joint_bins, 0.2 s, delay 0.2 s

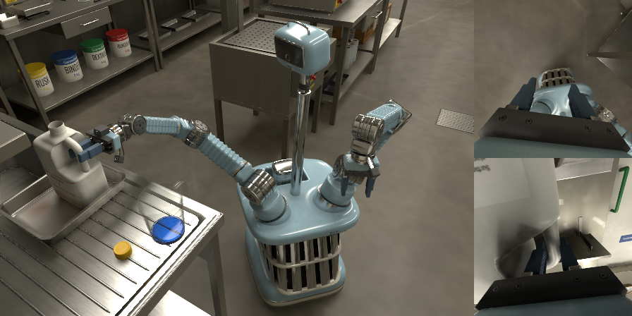R joints -31 -48 -42 74 -52 26 -12, 191 -786 1087, 74 -67 12, 67 74 -4, 29. L joints -20 16 34 77 155 -100 32, 384 22 916, 11 -4 -99, -33 -94 0, 64. Torso joints 254. Camera 1083 -486 1704, -77 15 -63, 22 97 -4

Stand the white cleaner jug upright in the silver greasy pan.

128 128 128 128 128 128 128 105 128 128 128 128 128 128 128 174 128
